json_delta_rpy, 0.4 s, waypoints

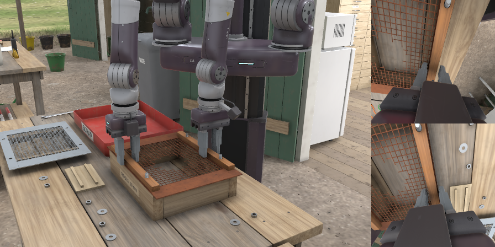R 437 -195 88, 1 0 -100, 71 -70 0, 31. L 333 4 88, 1 -1 -100, -71 71 -1, 31. Base. Camera 1310 212 532, -90 -26 -34, -27 96 0

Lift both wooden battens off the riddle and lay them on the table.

{"right": {"position": {"x": -0.6, "y": -0.6, "z": -0.4}, "grip": 0.00}, "left": {"position": {"x": 0.4, "y": -0.3, "z": -0.5}, "grip": 0.00}, "base": {"forward": 0.0, "left": -0.1, "turn_left": 0.0}}
